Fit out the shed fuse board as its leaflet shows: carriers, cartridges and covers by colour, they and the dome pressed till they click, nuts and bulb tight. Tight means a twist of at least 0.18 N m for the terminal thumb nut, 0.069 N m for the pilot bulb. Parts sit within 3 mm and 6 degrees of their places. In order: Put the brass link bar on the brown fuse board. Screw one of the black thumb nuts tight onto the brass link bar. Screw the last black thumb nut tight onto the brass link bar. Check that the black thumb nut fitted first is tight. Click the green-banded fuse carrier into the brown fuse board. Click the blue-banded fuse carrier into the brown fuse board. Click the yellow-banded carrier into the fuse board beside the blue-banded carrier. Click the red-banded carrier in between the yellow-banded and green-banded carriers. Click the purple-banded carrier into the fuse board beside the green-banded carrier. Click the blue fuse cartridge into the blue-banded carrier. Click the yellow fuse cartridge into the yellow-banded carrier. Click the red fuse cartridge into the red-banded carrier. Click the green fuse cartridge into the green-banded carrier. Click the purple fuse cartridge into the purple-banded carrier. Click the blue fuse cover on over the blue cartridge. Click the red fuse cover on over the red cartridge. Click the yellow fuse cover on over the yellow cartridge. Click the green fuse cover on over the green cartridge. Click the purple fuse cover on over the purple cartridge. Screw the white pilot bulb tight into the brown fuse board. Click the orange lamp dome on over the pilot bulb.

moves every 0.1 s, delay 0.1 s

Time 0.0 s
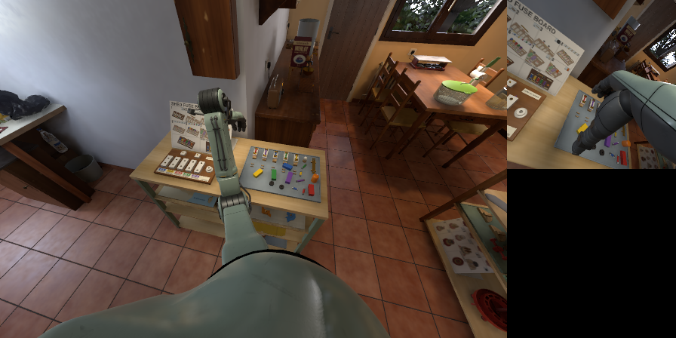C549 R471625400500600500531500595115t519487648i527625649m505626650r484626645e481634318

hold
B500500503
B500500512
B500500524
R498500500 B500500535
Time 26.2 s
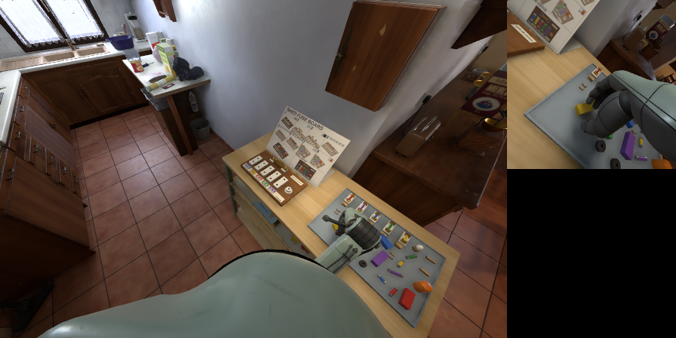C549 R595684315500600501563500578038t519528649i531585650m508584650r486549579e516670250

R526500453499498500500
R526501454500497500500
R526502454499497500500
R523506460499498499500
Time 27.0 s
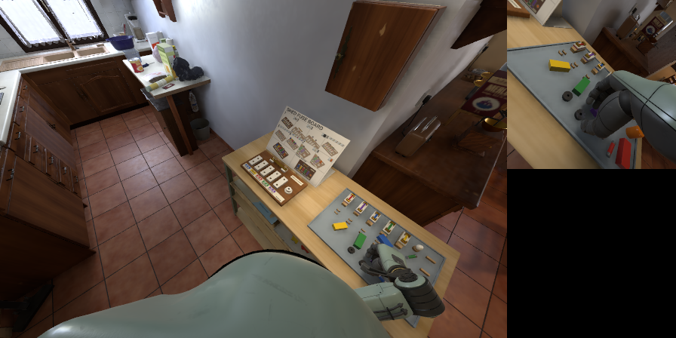C549 R611688286500600500558500581038t519528649i531585650m508584650r486549579e522669245

hold
hold
hold
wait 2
R496508503
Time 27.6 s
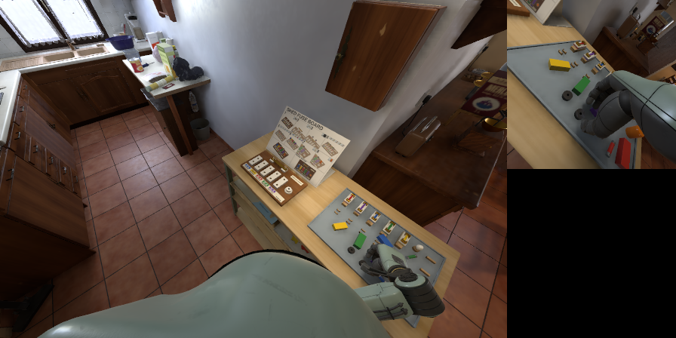C549 R611688286500600500558500581038t519528649i531585650m508584650r486549579e522669245

R492515506
R494517504
R497515501
R499509500
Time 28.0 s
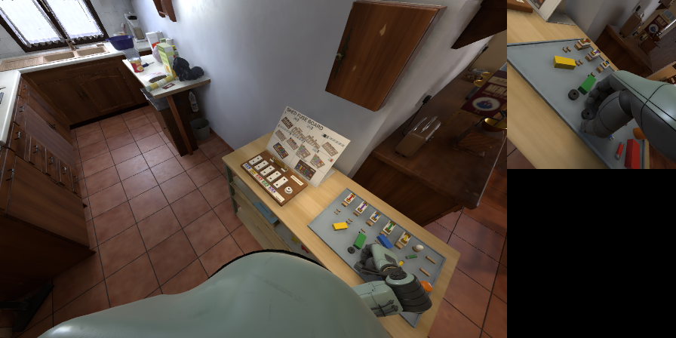C549 R609695288500600500558500581038t519528649i531585650m508584650r486549579e517670245

hold
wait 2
Rt500503500i500497500m500496500
Rt500505500i500496500m500495500
Ri500496500m500495500
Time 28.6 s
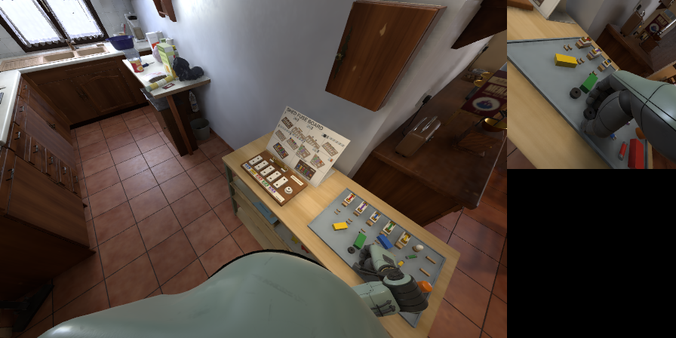C549 R609696288500600500558500581035t519529649i531583650m508582650r486549579e517670245

Rt500504500i500496500m500495500
Rt500504500i500496500m500495500
Rt500504500i500496500m500495500
Rt500504500i500496500m500494500
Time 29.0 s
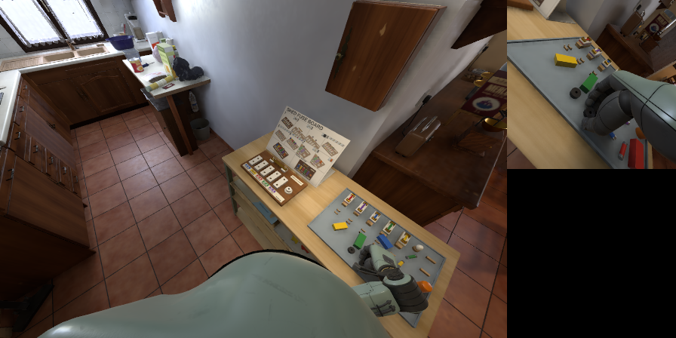C549 R608696288500600500558500581024t520534649i531578650m508576650r486549579e517670245

Rt500499500i500496500m500497500
Ri500496500m500500499
Ri500495500
Ri500495500
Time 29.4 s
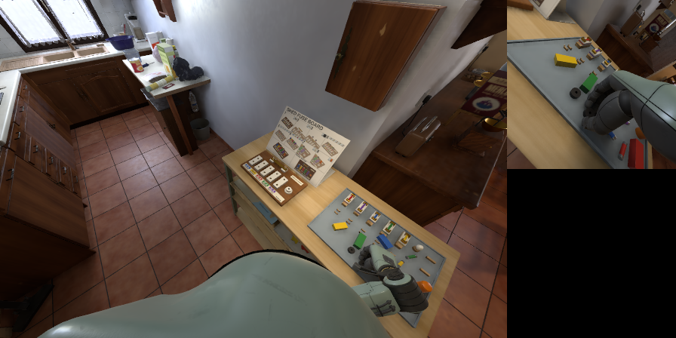C549 R608696288500600500558500581021t520533649i531573650m508574650r486549579e517670245

Rt500502500i499500500m500499500
Rt500508498i499499499m500497499r500500499
Rt501511498i499498499m500496499r500500496
Ri500496499m500496499
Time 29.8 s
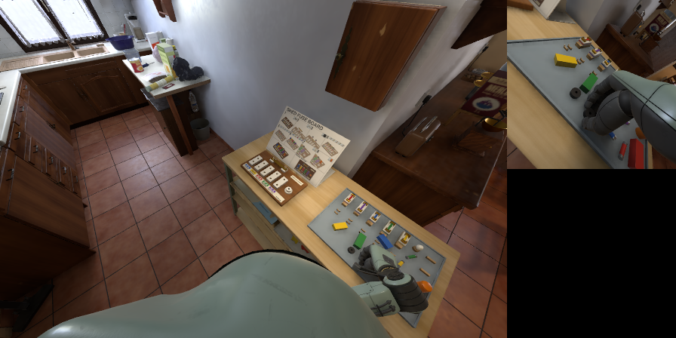C549 R608696288500600500558500581019t520535648i530572650m508574650r486549579e517670245

Rt501510497i500495498m499494498r500500497
Rt501512497i499494498m499493497r500500497
Rr500500497
Rt501513497i499494498m500492497r500501497
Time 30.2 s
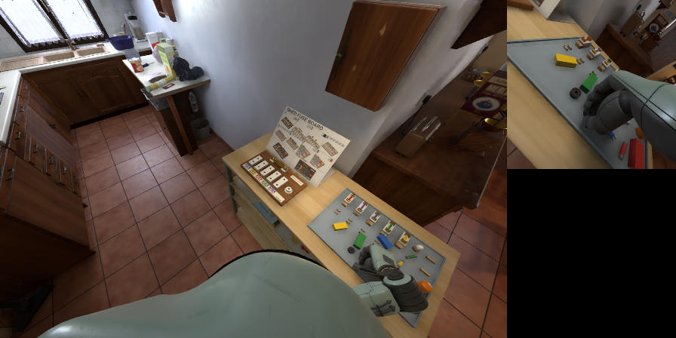C549 R608696288500600500558500581017t520537648i531572649m508574650r486549574e517670245

R500497500i499493498r500501497
R500493500t501514496r500501497
R501488500r500501497
R501483500r500501497
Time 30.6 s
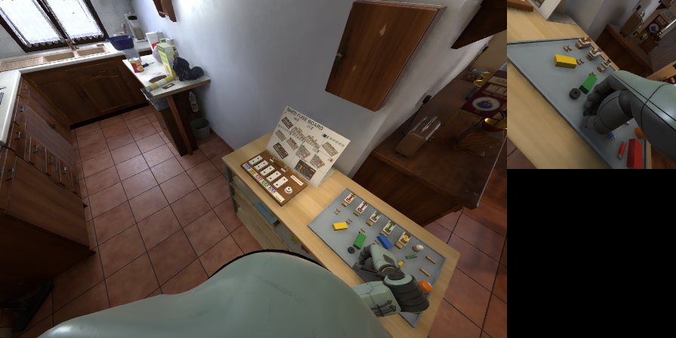C549 R608694288500600500558500581017t520537648i531571650m508573650r486550570e518670245

R496481508500499500500t501515496m500492497
R488482522500497500500i499493498r500501498
R480487534500494500500m500491497
R476492542500492500500t501517495i498492497m499491496
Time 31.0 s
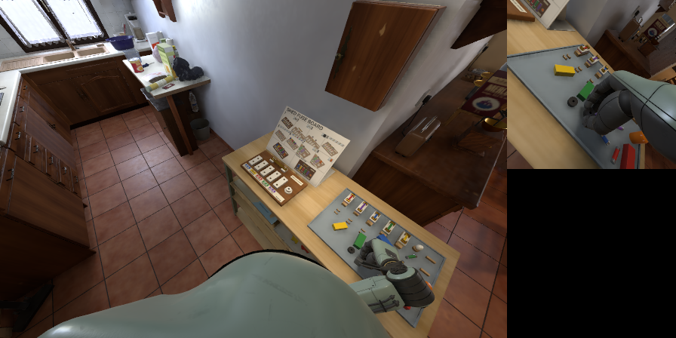C549 R605686294501600500556500583016t520537648i531571650m508574650r486551567e519670247

R474497545500492501500t501518495m499490496
R474498545501492501500i498492497
R474498545501492500500
R474498546501492500500
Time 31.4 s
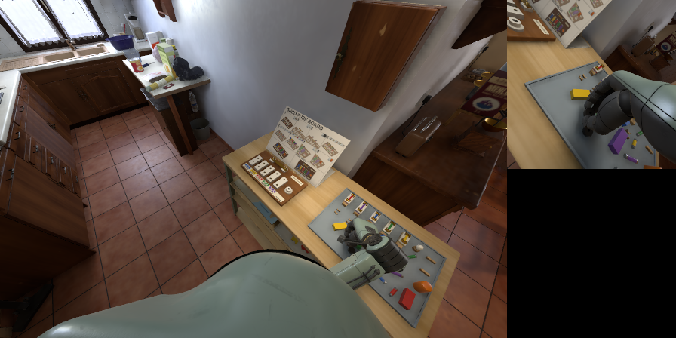C549 R594684314500600500545500589016t520537648i530571649m508573650r486552567e518670251

R474498546501492501500
R474498546501492500500
R475498546501492500500
R474498545501492500500
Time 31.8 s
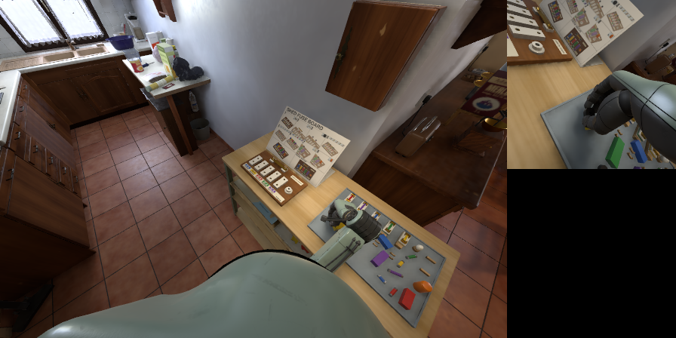C549 R582683334501600499534500594016t520537648i530571649m508573650r486552567e519669258

R474498545501492501500
R474498546501492501500
R475498546501492500500
R475498546501492500500
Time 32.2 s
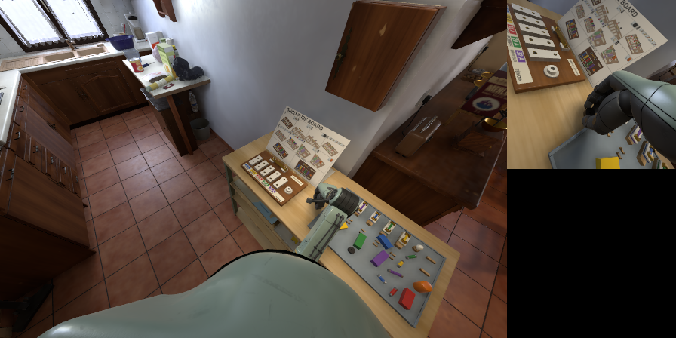C549 R571683354500600499523501597016t520537648i530571649m508573650r486552567e521666267

R474498546501491500500
R474498546501491500500
R475498546501492501500
R475497546501492501500
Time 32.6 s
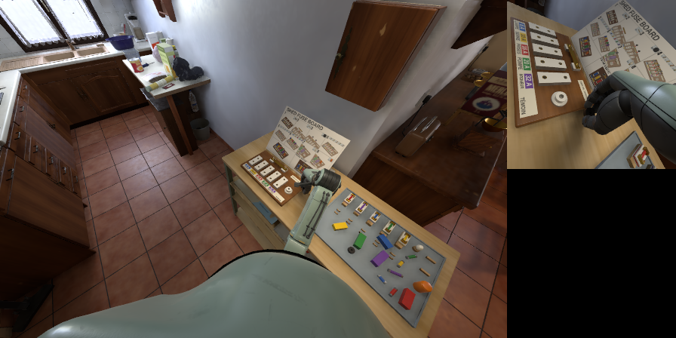C549 R559682374500600499510501600016t520537648i530571649m508573650r486552567e522662280

R474497546501492500500t500518495
R474498546502492500500
R475498546502492500500
R475497546501492500500
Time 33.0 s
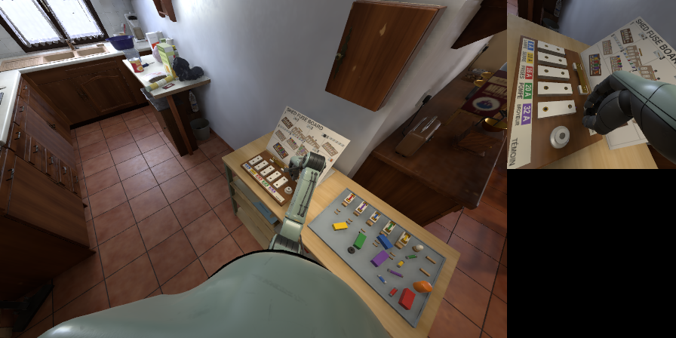C549 R547681394500600499497501600016t519537649i530571649m508573650r486552567e522655293

R475497546501492500500
R475498546501492500500
R475498545501493500500
R476499544502493500500
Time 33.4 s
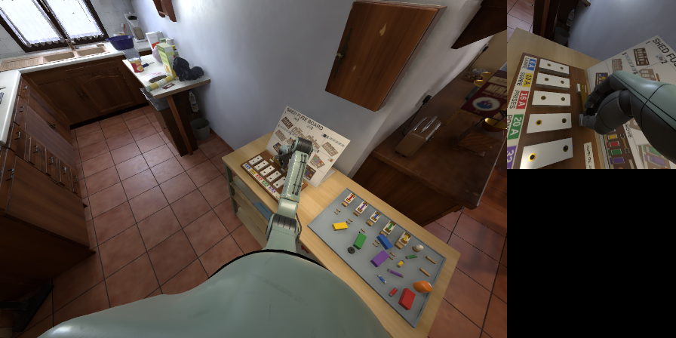C549 R536680415500600498485502599016t519537649i530571649m508573650r486552567e521644309

R479502538502493500500
R485508528501495500500
R492509517
R498505507502499501500
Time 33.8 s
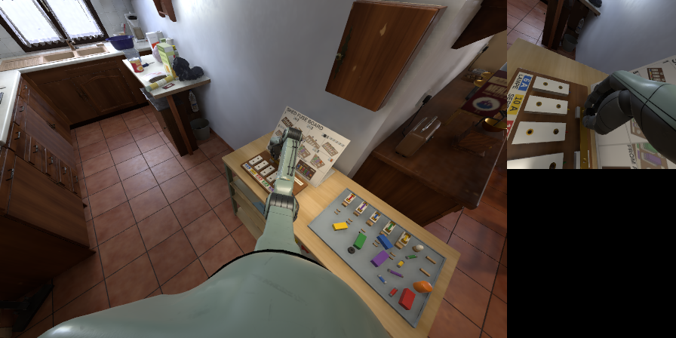C549 R527683429501600498476502597016t519537649i530571649m508573650r486552567e519633319

hold
R502500500501500500500
R501500500
hold
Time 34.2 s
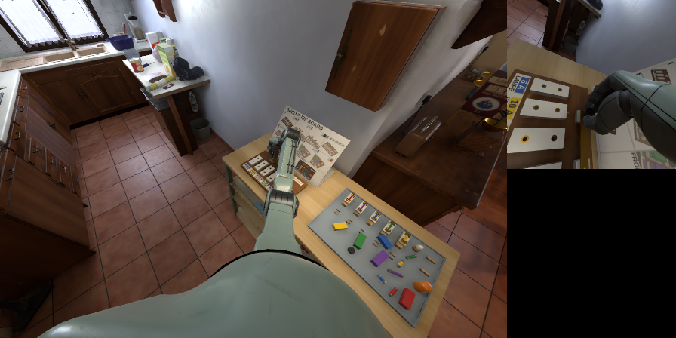C549 R527683430500600500476500597016t519537649i530571649m508573650r486552567e520634319

hold
hold
hold
R499504500
R498508500
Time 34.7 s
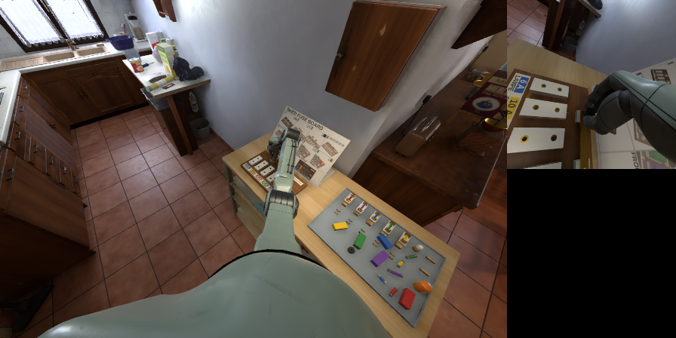C549 R527683430500600500476500597016t519537649i530571649m508573650r486552567e520634319

R499507499
R501505499
R502503500
R502501502
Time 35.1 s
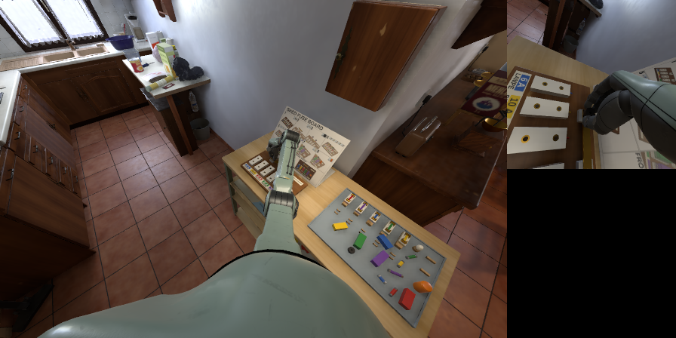C549 R527686430500600500476500597016t519537648i531571650m508573650r486552567e519634319

R500501503
R498501503
R498501501
R498501499
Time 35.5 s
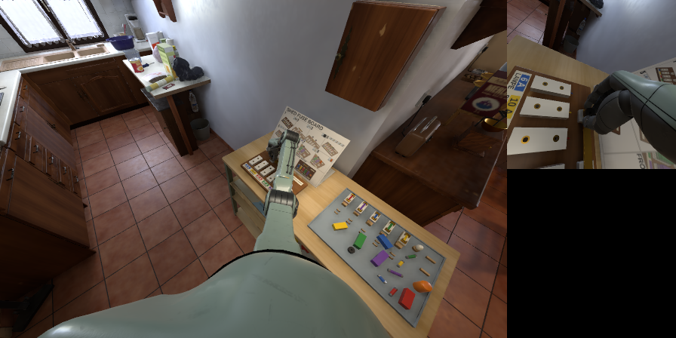C549 R526686431500600500476500597016t519536649i530570649m507572649r486552567e519634319

R499501498
R501501497
R502501498
R502501500
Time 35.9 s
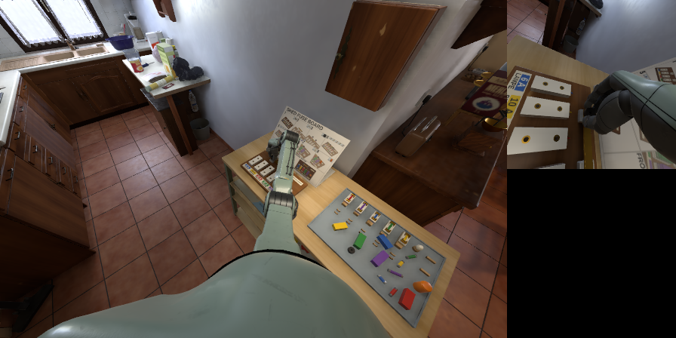C549 R527686430500600500476500597016t519537649i531571649m507573650r486552567e519635318

R501502501
R500503501500502500500
R499503501500513500500
R499503501500525500500
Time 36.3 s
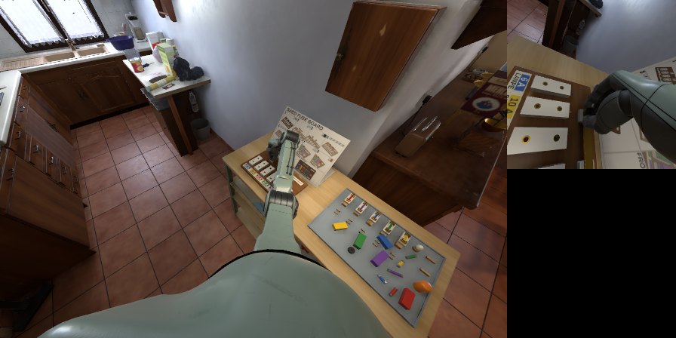C549 R527687431500600500480500598016t519537649i531571649m507573649r486552567e518636318

R499502501500531500500
R499503501500532500500
R500503501500531500500
R500502501500531499500
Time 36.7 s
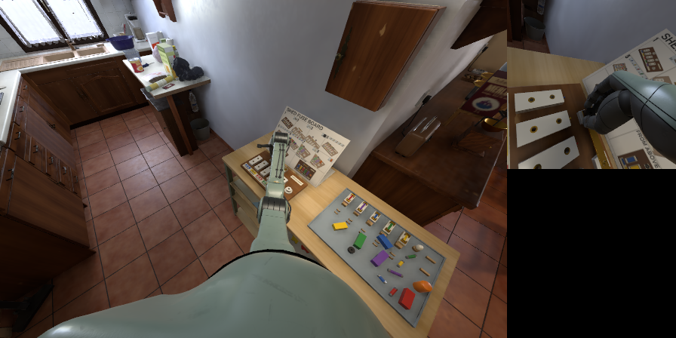C549 R527687431499600500525500597016t518537649i530571649m507573649r486552567e511639316

R500500501500526499500
R500497501500513499500
R500495501
R500495501500501500500
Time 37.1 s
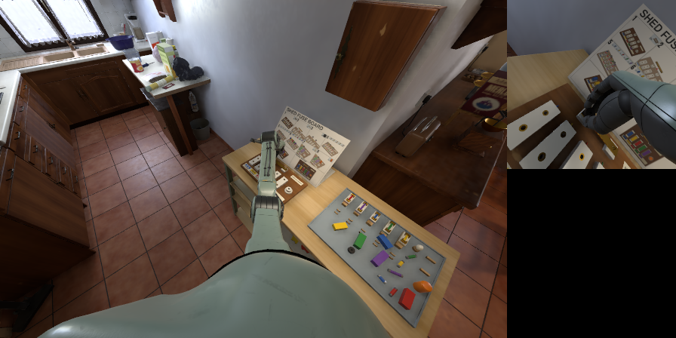C549 R527686430500600500551500586016t518537649i530571649m507573650r486552567e508638317

R500495500
hold
hold
R501498500t502510497i499496499m500494497
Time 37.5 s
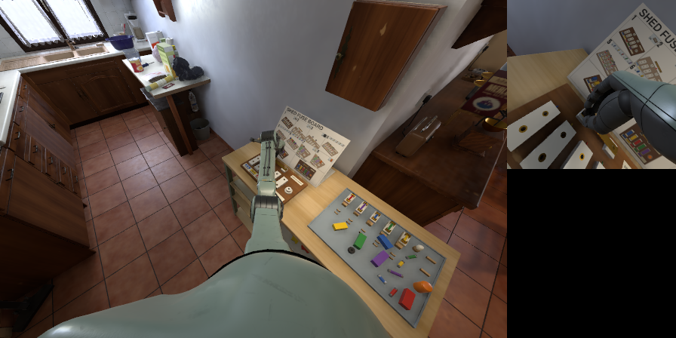C549 R526686430500600500552500586016t518537649i531571649m507573650r486552567e508638316

R501500499t500501500i500499500m500499500
R501501498t500499500i500501500m500501500
R499501499m500501500
R491501499i500501500m500501500
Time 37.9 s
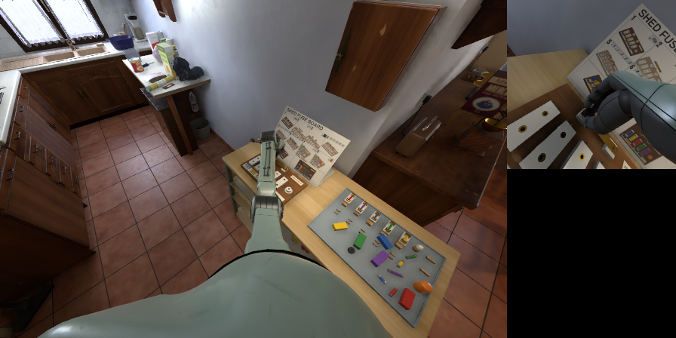C549 R527686430500600501552499586020t518535649i531572650m507575650r486552567e508638317

R487501498t500499500i500501500m500501500
R503501490t500496500i500505500m500503499
R523502483i500504500
R527503492m500499498
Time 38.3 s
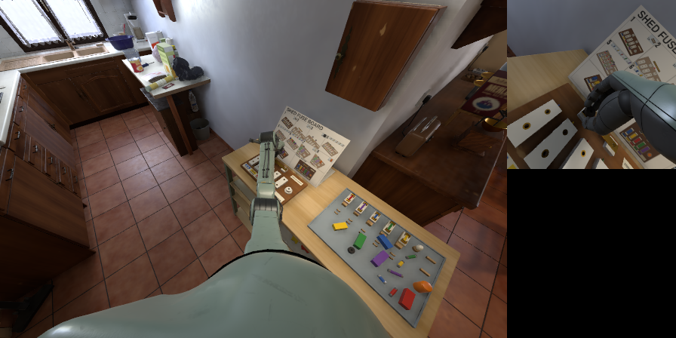C549 R529686427500600501552499586029t518532649i532581651m507579650r486552567e509641313

R517503508
R489501522r500499501
R465501524t501501500i500501500r500498506
R465500508i500502500r500497507
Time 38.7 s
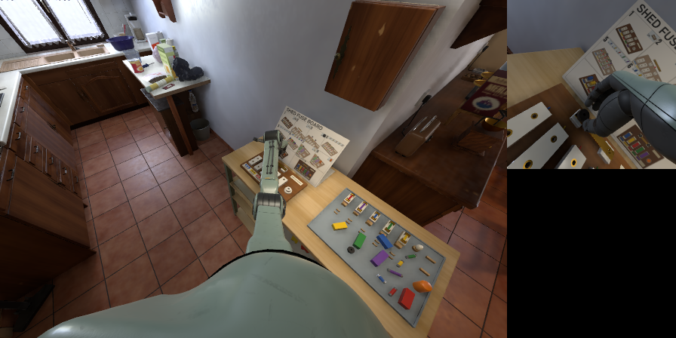C549 R526687434500600500552501586034t512525649i531577650m507580649r486551569e507634320

R481499491t508508499r500499506
R512501477500500500500r500499505
R535500475t501501500m501500500r500500505
R535501489m500495499
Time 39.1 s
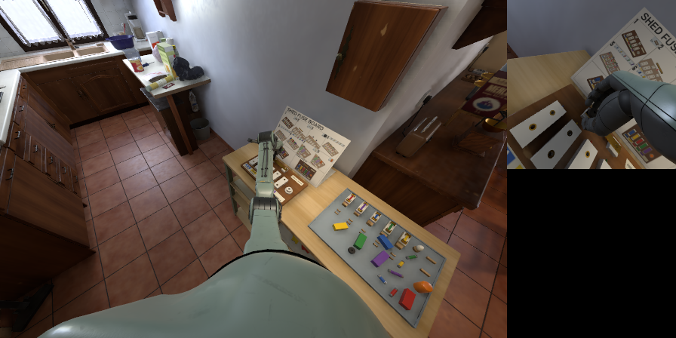C549 R528686427500600501551499586030t520533648i532583651m508581650r486549577e508641314

R517502509
R487500523
R465500524
R466499509r500499501
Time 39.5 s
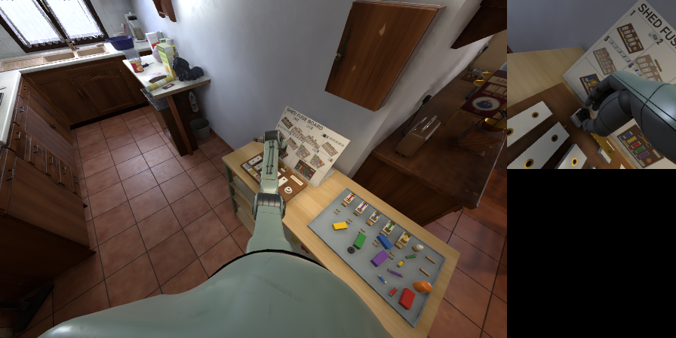C549 R526687434500600499552501586033t514527649i531579650m508579650r486549578e507634320

R482499491t507507499
R512501477t501502500
R535500476
R535501489
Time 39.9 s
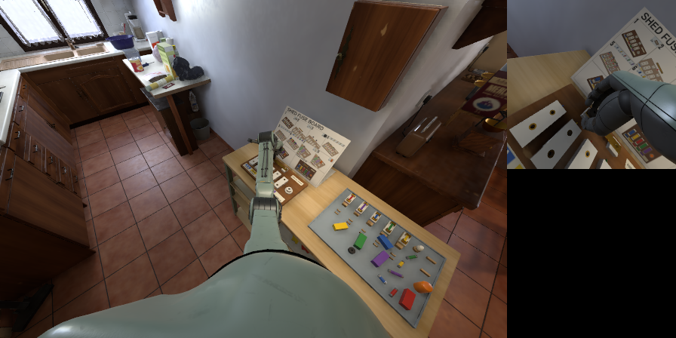C549 R529686427500600501551499586030t520533649i532583651m508581650r486548579e509641314

R517501509
R487500524
R465500525
R466499509
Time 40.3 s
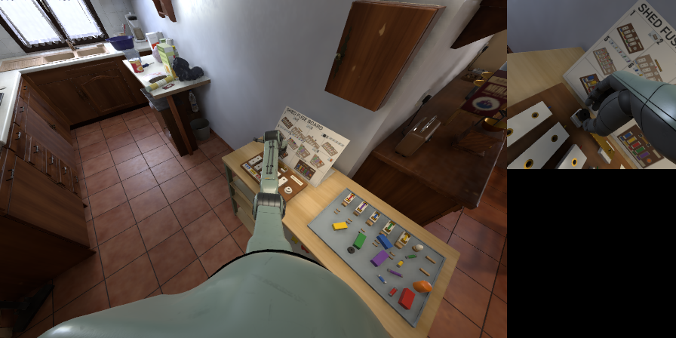C549 R526687434500600499552501586034t513526649i531579650m508579650r486548579e507634320

R482499491t508508499
R512501477t502502499
R535500475
R535501489t499499500
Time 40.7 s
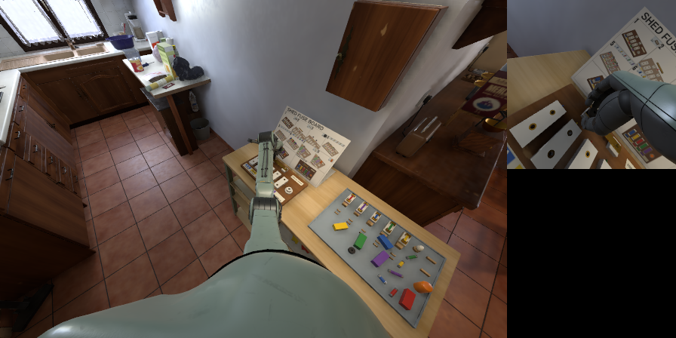C549 R529686427500600501551499586029t520533648i532583651m508581650r486548579e509641314

R517501509
R487500524
R465500525
R466499509
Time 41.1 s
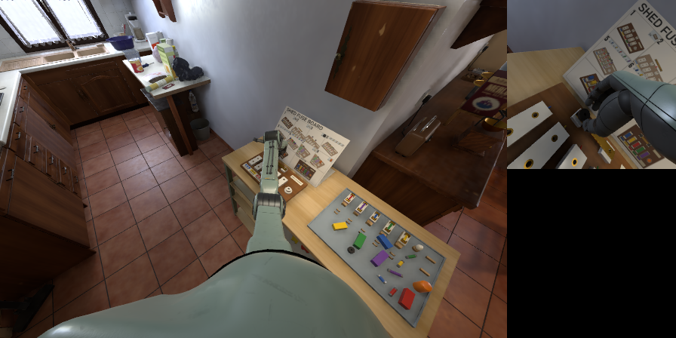C549 R526687434500600499552501586034t514526649i531579650m508579650r486548579e507634320

R482499491t507508500
R512501477t502503500
R535499476t500501500
R535501489
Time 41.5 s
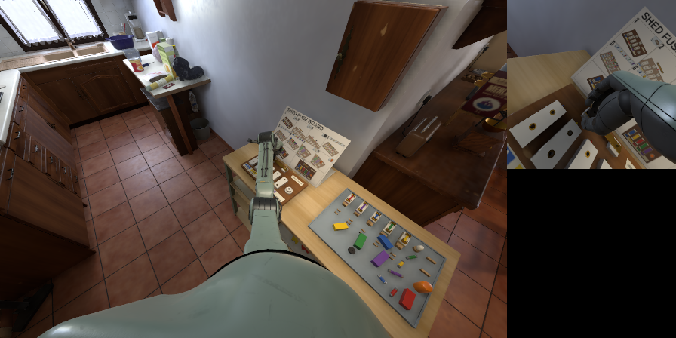C549 R529687427500600501551499586029t520534649i532583651m508581650r486548579e509641314

R517501509
R487500523
R465500525
R466499509t504501500
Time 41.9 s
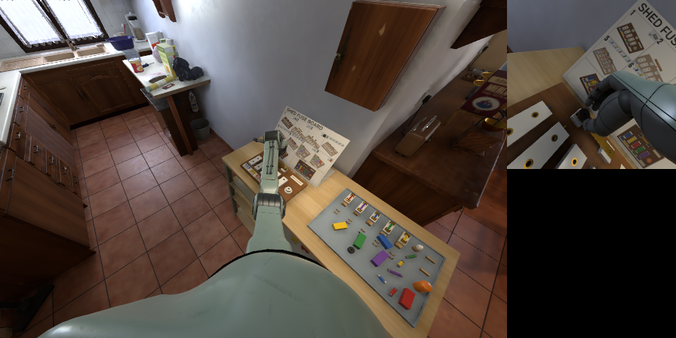C549 R526687434500600499552501586033t513527649i531579650m508579650r486548579e507634320

R482499492t508507499
R512501477t502502500
R534500474
R529501480
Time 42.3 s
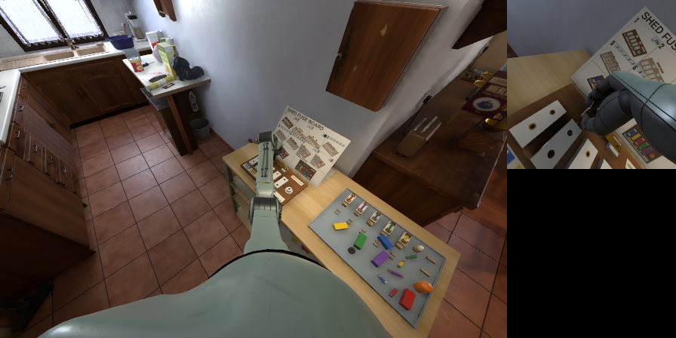C549 R528687427500600501551499586030t520533649i532583651m508581650r486548579e509642313

R511501491
R500500499i499496499
Ri499497499
R500500502
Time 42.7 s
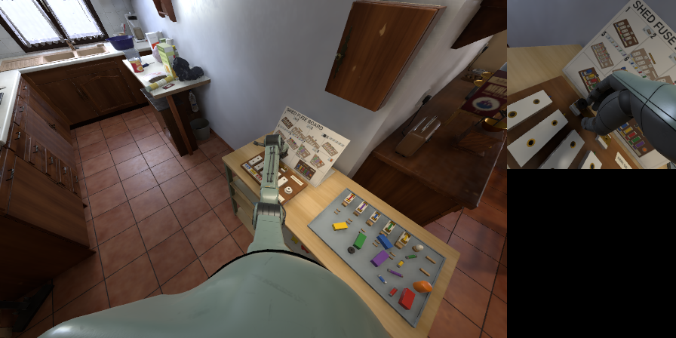C549 R531687425500600500552500586028t520533649i530580650m508579650r486548579e510643312

R505500508i500497500
R506499517
R487499524i501500500
R466500524i500501500
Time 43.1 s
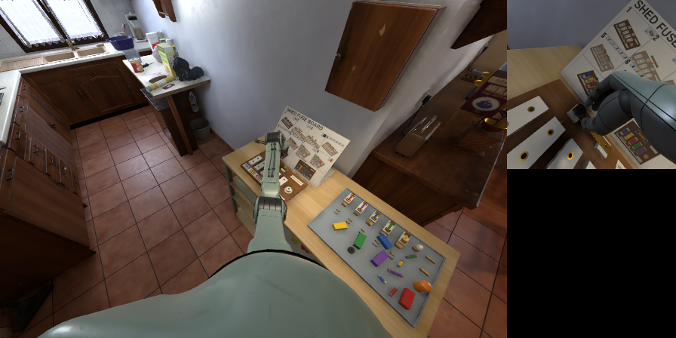C549 R530687432500600499552501586028t516531649i531578650m508579650r486548579e509636318

R466500509
R481499492t507507499i500501500
R512501477t501502499
R535500475
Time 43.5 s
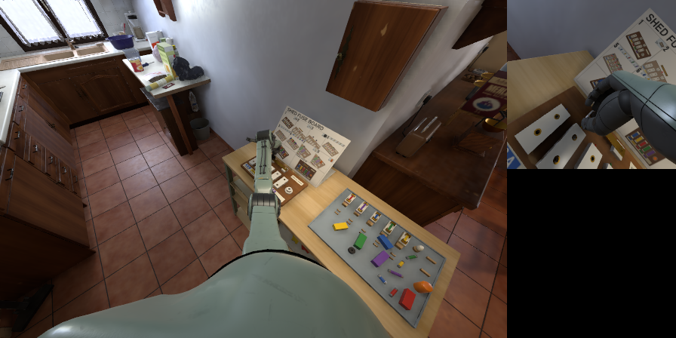C549 R524687430501600501551499586029t520533649i531579650m509584651r486548579e507639316

R535501489
R518501509
R487500523
R465500525
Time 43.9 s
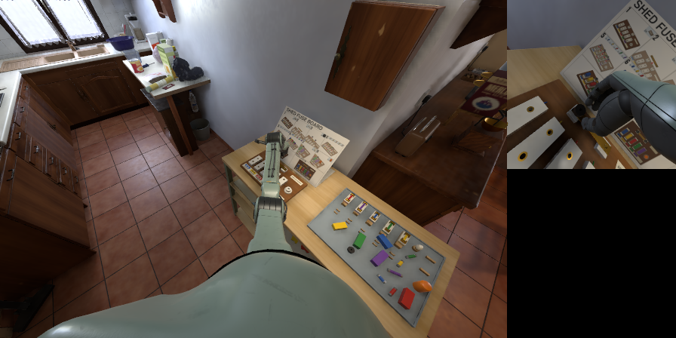C549 R530687432500600500552500586029t515531648i531579650m508579650r486548579e509636318

R466499509
R482499491t508508500
R512501477t502502500
R535500475
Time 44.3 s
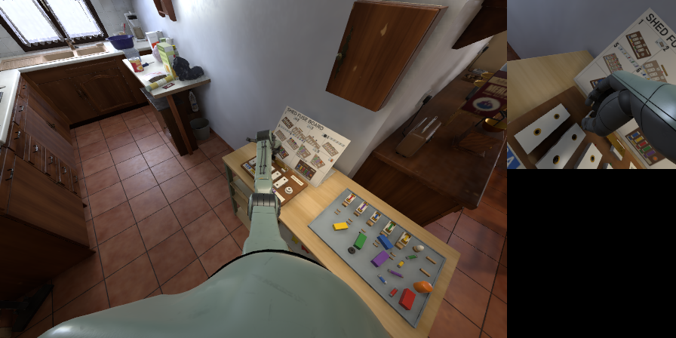C549 R524687430500600501551499586029t521533648i531579650m509584651r486548579e507639316

R535501489t499499500
R517501509
R487500524
R465501525
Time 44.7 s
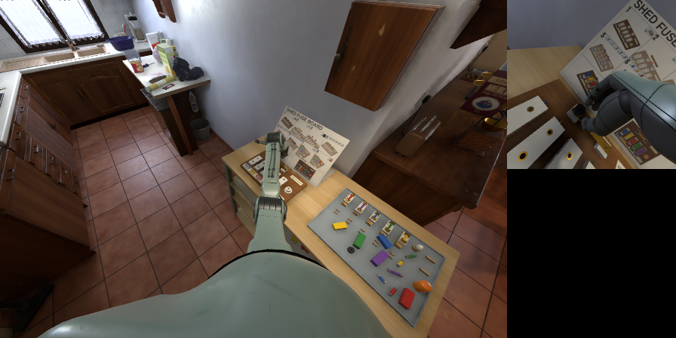C549 R530687432500600500552500586029t516531648i531579650m508579650r486548579e509636318

R465499509t504502500
R482498491t507508500
R512501477t502503500
R535500475t500501500
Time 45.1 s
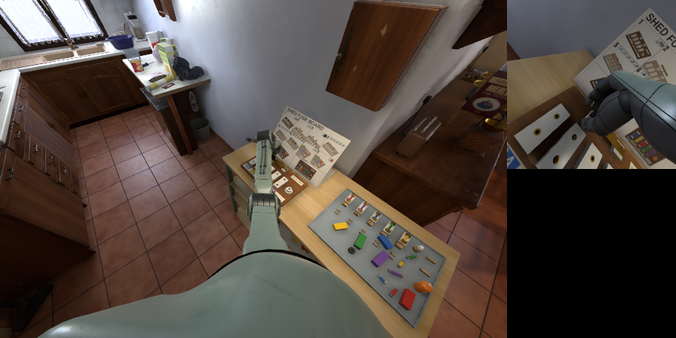C549 R524687430500600501551499586029t520533649i531579650m509584651r486548579e507639316

R535501489
R517501509
R487500524
R465500525
